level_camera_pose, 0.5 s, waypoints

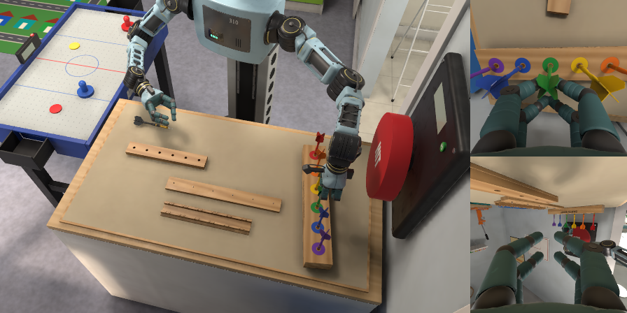R -239 1021 910, 65 18 -74, 75 0 66, 15, tips 18 -16 131, 19 16 131, -19 16 131, -19 -16 131. L 279 995 577, 0 100 -6, 12 6 99, 0, tips 18 7 129, 19 -8 130, -19 -5 130, -19 4 129. Base. Camera 1142, 0 81 58, 100 0 0
R440755478565518426575500566015t500500500i500500500m500500500r500500500 L570749394500600494512506599000t500500500i500500500m500500500r500500500 B500500500

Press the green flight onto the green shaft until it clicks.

R440755477565519426575500566015 L566751390496600498599505514000t500470479i500543459m500541459r500460460
